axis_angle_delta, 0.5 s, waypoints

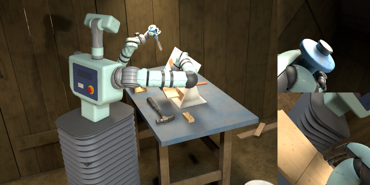R 426 -174 137, 3 4 -100, -83 56 0, 67, tips 13 1 105, 18 81 106, 3 81 105. L 542 -32 443, 48 -88 1, -80 -44 -41, 0, tips 9 -49 91, 16 -27 76, 5 -32 57. Base. Camera -934 -1404 973, 61 67 -42, 71 -70 -8

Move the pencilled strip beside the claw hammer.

right position: 0.8 3.1 -8.4; rotation: -0.19 -0.38 0.91 6.7; gripper: 5.3; thumb: 0.2 2.7 -0.2; index: -0.1 -1.7 0.1; middle: 0.0 -0.9 0.0
left position: 0.0 0.1 0.0; rotation: 0.97 0.19 0.14 0.1; thumb: 0.9 -2.0 -1.6; index: -0.1 0.2 -0.2; middle: 0.1 -0.1 -0.9
base: 0.0 0.0 0.0
